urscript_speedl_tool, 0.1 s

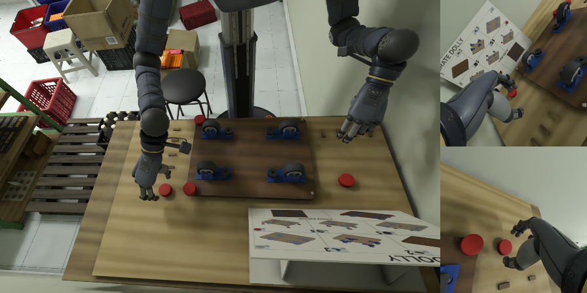R -252 637 243, 0 100 0, -48 0 -88, 57, tips 15 11 124, 23 83 125, 6 83 125, -10 40 66, -21 39 60. L 300 554 363, 0 100 0, 48 0 88, 46, tips 16 -16 124, 24 -77 126, 6 -78 126, -10 -40 66, -21 -39 60. Camera 1548, -9 86 50, 99 11 0

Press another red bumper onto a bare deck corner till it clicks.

speedl(in_tool([-0.004, -0.006, 0.066, 0.00, 0.00, -0.09]), a=5) # right
rq_move(104) # right
set_thumb([0.000, 0.000, 0.000]) # right
set_index([0.000, 0.000, 0.000]) # right
set_middle([0.000, 0.000, 0.000]) # right
set_ring([0.000, 0.000, 0.000]) # right
set_little([0.000, 0.000, 0.000]) # right
speedl(in_tool([0.000, 0.000, 0.000, 0.00, 0.00, 0.00]), a=5) # left
rq_move(132) # left
set_thumb([0.000, 0.000, 0.000]) # left
set_index([0.000, 0.000, 0.000]) # left
set_middle([0.000, 0.000, 0.000]) # left
set_ring([0.000, 0.000, 0.000]) # left
set_little([0.000, 0.000, 0.000]) # left
